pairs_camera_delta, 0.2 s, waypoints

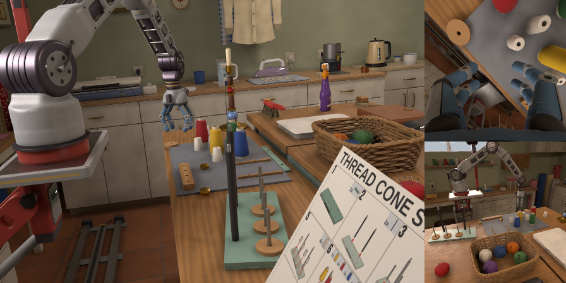R -130 -55 1519, 9 96 26, 89 5 -45, 60, tips 19 -38 147, 18 38 146, -18 38 146, -18 -38 146. Base. Camera 458, -8 -96 -27

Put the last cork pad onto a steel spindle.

position x=-23 y=+7 z=+62 rotation rx=+0.6 ry=-0.6 rz=+0.2 grip=+1 thumb thumb_x=+0 thumb_y=+0 thumb_z=+0 index index_x=+0 index_y=-1 index_z=+0 middle middle_x=+0 middle_y=+0 middle_z=+0 ring ring_x=+0 ring_y=+0 ring_z=+0 | base forward=+0 left=+0 turn_left=+0.0
